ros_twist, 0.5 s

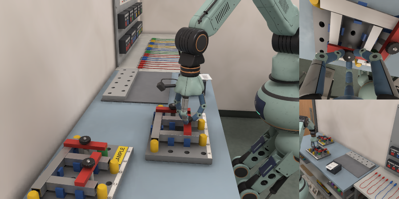R 397 403 941, -1 1 -100, -26 -97 0, 26, tips 0 -21 146, 18 10 146, -18 11 146. Base. Camera 425 1221 1370, 11 -91 -41, -99 -12 0

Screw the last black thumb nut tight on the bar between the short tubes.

twist: {linear: {x: 0.000, y: 0.000, z: -0.002}, angular: {x: -0.01, y: 0.01, z: -0.42}}
gripper: {position: 0.024}
thumb: {thumb_x: 0.000, thumb_y: -0.024, thumb_z: 0.010}
index: {index_x: 0.029, index_y: 0.013, index_z: 0.012}
middle: {middle_x: -0.029, middle_y: 0.019, middle_z: 0.013}
cmd_vel: {linear: {x: 0.000, y: 0.000}, angular: {z: 0.000}}
